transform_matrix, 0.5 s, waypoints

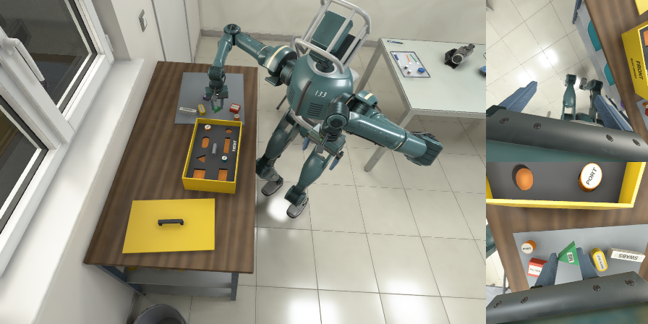R 301 -382 104, 1 0 -100, 82 -57 1, 36. L 348 231 323, 0 0 -100, 0 -100 0, 110. Base. Camera 976 427 1107, -43 -38 -82, -71 71 4
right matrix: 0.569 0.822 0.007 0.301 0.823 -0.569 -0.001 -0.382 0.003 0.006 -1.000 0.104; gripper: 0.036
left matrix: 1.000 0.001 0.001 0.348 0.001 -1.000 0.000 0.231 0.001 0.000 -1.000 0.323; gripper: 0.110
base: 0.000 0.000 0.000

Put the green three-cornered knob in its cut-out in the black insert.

right matrix: 0.345 0.939 0.007 0.380 0.939 -0.345 -0.001 -0.325 0.002 0.007 -1.000 0.138; gripper: 0.030
left matrix: 1.000 0.001 0.001 0.348 0.001 -1.000 -0.001 0.231 0.001 0.001 -1.000 0.323
